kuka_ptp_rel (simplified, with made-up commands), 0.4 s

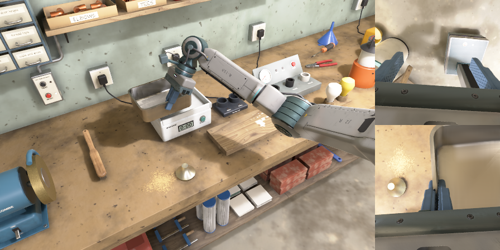R joints 41 47 68 -112 96 -56, 666 -570 187, 39 41 -83, 72 -69 0, 3. L joints -16 144 122 132 -49 24, 451 377 308, 0 0 -100, 0 -100 0, 110. Torso joints 808. Camera 359 88 703, 26 -72 -64, -95 -29 -6

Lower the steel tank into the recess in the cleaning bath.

R: PTP_REL {A1 0.98, A2 2.88, A3 -8.78, A4 1.30, A5 -1.28, A6 -7.70}
R: GRIP(0.0)
L: PTP_REL {A1 -0.06, A2 -0.03, A3 -0.07, A4 0.01, A5 -0.01, A6 -0.05}
